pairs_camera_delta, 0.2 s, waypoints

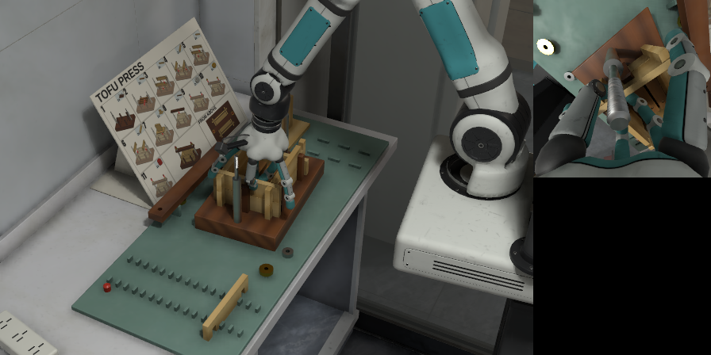R -21 7 1734, -13 75 65, 39 -56 73, 8, tips 0 -12 147, 89 -29 145, 7 10 146, -7 10 145, -89 -29 145. Base. Camera 1960, 0 -79 -61

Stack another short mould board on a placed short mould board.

position x=+0 y=+0 z=+0 grip=+1 thumb thumb_x=+0 thumb_y=-1 thumb_z=+0 index index_x=+0 index_y=+0 index_z=+0 middle middle_x=+1 middle_y=+0 middle_z=+0 ring ring_x=+0 ring_y=+1 ring_z=+0 little little_x=-1 little_y=+0 little_z=+0 | base forward=+0 left=+0 turn_left=+0.0
